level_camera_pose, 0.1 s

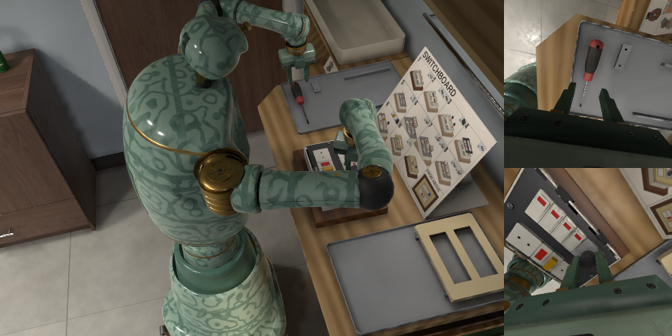R 165 1128 991, 0 100 0, 94 0 -34, 27. L 31 1132 1412, 0 100 0, 98 0 19, 44. Base. Camera 1242, -8 74 67, 99 11 0
R541782498500600500594500466027 L508783603500600500598500519044 B500500500

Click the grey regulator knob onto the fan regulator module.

R541783498500600500594500466000
